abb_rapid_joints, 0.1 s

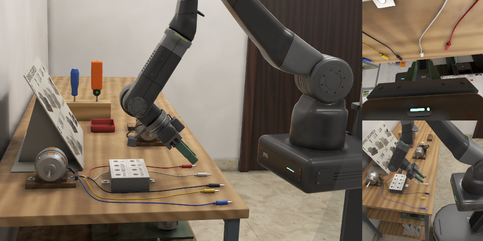R joints 11 59 90 1 76 1, 372 -121 57, -69 15 -71, -21 -98 0, 30. Torso joints 508. Camera 896 1153 484, -35 -91 -23, -94 35 4
MoveAbsJ [10.7,59.3,89.9,1.0,75.7,1.0], vmax, fine, tool0;
g_MoveTo 30.2;
Set_torso [508.1];

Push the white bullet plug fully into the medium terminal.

MoveAbsJ [10.6,59.6,89.9,1.1,75.1,1.1], vmax, fine, tool0;
